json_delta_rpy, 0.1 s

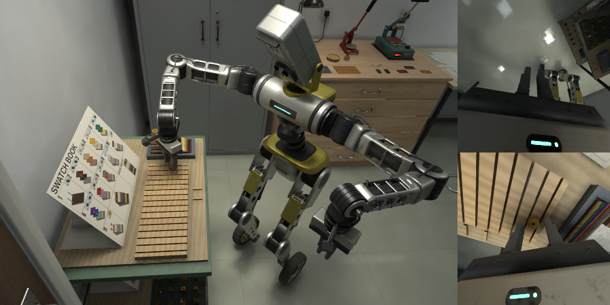R 435 -261 61, 0 1 -100, -8 -100 -1, 42. L 419 400 179, 0 0 -100, 1 -100 0, 14. Base. Camera 958 520 915, -56 -51 -65, -70 71 5

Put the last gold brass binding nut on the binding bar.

{"right": {"position": {"x": 0.0, "y": 0.2, "z": -1.8}, "rotation": {"roll": -0.4, "pitch": 0.2, "yaw": 0.1}}}
